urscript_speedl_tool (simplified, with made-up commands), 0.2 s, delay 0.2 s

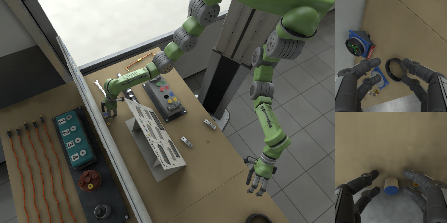R -341 1097 547, -31 93 -18, 50 0 -86, 45, tips 18 -31 147, 18 30 146, -18 31 146, -18 -31 147. L 416 919 93, -21 75 -63, 29 66 69, 40, tips 18 28 147, 18 -28 147, -18 -27 147, -18 28 146. Base. Camera 1119, 3 89 46, 100 -3 0

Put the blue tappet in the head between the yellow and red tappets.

right: speedl(in_tool([0.000, 0.000, 0.000, 0.00, 0.00, 0.00]), a=5)
right: rq_move(162)
right: set_thumb([0.000, 0.008, 0.000])
right: set_index([0.000, 0.000, 0.000])
right: set_middle([0.000, -0.008, 0.000])
right: set_ring([0.000, 0.008, 0.000])
left: speedl(in_tool([0.000, 0.000, 0.000, 0.00, 0.00, 0.00]), a=5)
left: rq_move(175)
left: set_thumb([0.000, 0.000, 0.000])
left: set_index([0.000, 0.000, 0.000])
left: set_middle([0.000, 0.000, 0.000])
left: set_ring([0.000, 0.000, 0.000])
set_base([0.000, 0.000, 0.00])
